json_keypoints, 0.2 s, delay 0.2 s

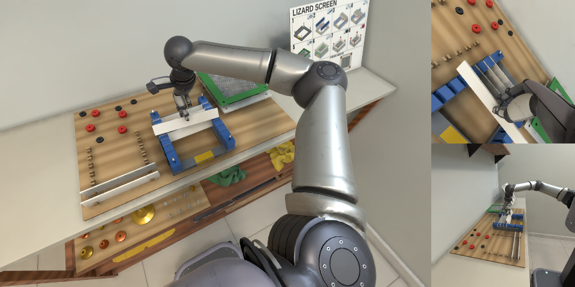R 507 -127 988, -47 0 -88, 88 0 -47, 0, tips 13 32 104, 20 44 106, 5 44 106, -8 36 47. Base. Head -27 56. Camera 115 -34 1414, 51 -25 -83, -45 -89 0
{"arm": {"points": [563.8, -127.6, 1093.5, 498.6, -127.3, 992.4, 516.2, -127.3, 983.0], "thumb": [12.9, 32.5, 104.2], "index": [19.8, 44.3, 105.6], "middle": [5.1, 43.9, 105.7], "ring": [-8.3, 35.7, 47.3]}, "base": [0.0, 0.0, 0.000], "head": [-0.464, 0.970]}

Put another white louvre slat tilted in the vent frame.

{"arm": {"points": [566.0, -133.2, 1081.0, 499.7, -133.6, 980.5, 517.2, -133.6, 970.9], "thumb": [14.7, 46.1, 98.6], "index": [18.4, 36.7, 103.0], "middle": [4.8, 36.6, 102.3], "ring": [-8.2, 35.3, 47.6]}, "base": [0.1, -0.1, 0.000]}
